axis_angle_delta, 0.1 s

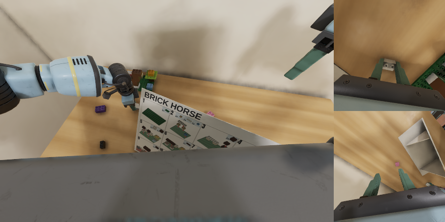R 399 -336 351, 1 0 -100, -59 81 0, 51. L 526 154 21, 0 -1 -100, 99 14 0, 31. Base. Head -3 60. Camera 182 -3 549, 50 -3 -87, -5 -100 0

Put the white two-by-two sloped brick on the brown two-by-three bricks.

left position: 0.0 0.0 0.4; gripper: 0.0
base: 0.0 0.0 0.0
